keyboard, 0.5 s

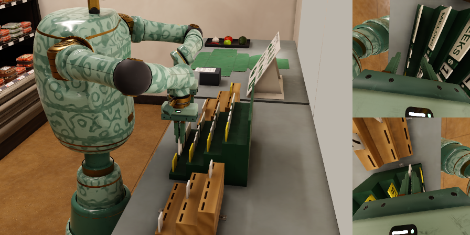R 4 605 1234, 0 100 -1, -98 0 20, 4. L 18 614 1504, 1 100 0, 98 -1 -21, 53. Base. Camera 778, -1 39 92, 100 1 0

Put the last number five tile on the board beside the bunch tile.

R> f32 w106 x4 L> d13 r24 w82 z24
